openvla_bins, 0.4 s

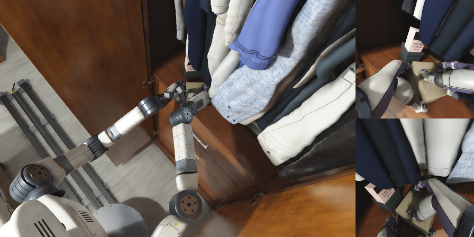R 84 -129 1145, -14 -46 88, 98 -21 4, 48, tips 17 16 124, 24 80 126, 7 79 125, -10 40 66, -21 39 60. L 48 -107 1195, 81 23 54, 0 92 -39, 96, tips 15 15 121, 20 -106 124, 4 -109 124, -13 -103 121, -28 -100 104. Base. Camera 2224, 6 -38 -92

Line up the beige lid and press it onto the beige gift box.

127 133 140 128 128 128 142 127 127 129 128 128 128 127 129 128 128 128 128 128 128 128 128 128 128 128 128 128 254 128 128 128 128 128 128 128 128 128 128 125 128 128 127 127 128 128 128
